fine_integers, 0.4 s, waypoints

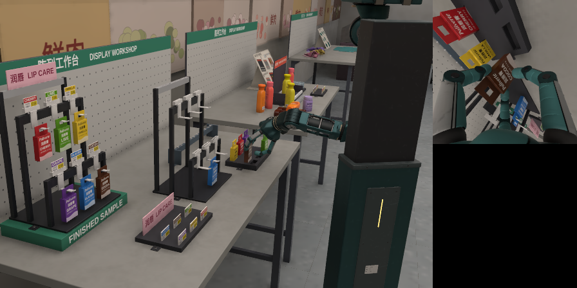R 308 309 98, 31 53 -79, -95 9 -31, 47, tips 0 -37 152, 20 12 149, -31 18 152. Base. Camera -1390 772 700, 93 -17 -32, -17 -98 3
30826,30921,9825,-17651,17636,2121,4745,0,-3651,15192,2042,1179,14907,-3117,1800,15198,0,0,0

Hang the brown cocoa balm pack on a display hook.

22375,37964,8251,-17557,17588,2206,3375,0,-2678,14930,2011,1165,14894,-2020,1101,14882,15,0,-5
